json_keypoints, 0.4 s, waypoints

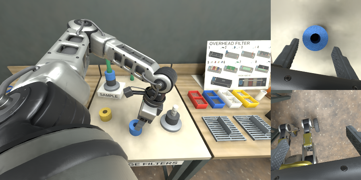R 315 -252 1110, 0 0 -100, 0 -100 0, 110. L 273 278 898, -19 24 -95, 78 63 0, 64. Base. Head 53 38. Camera 92 69 1264, 47 63 -62, 80 -60 0
{"right": {"points": [315.2, -252.1, 1229.8, 315.4, -187.0, 1109.8, 315.1, -317.0, 1109.8]}, "left": {"points": [295.5, 250.0, 1012.1, 305.4, 304.5, 897.7, 240.4, 252.1, 897.6]}, "base": [0.0, 0.0, 0.000], "head": [0.925, 0.664]}

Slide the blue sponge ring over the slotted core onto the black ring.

{"right": {"points": [315.1, -251.8, 1229.9, 315.3, -186.8, 1109.9, 315.1, -316.8, 1109.9]}, "left": {"points": [282.4, 263.4, 953.4, 292.6, 317.6, 838.9, 227.5, 265.2, 838.8]}, "base": [-0.1, 0.0, 0.000]}
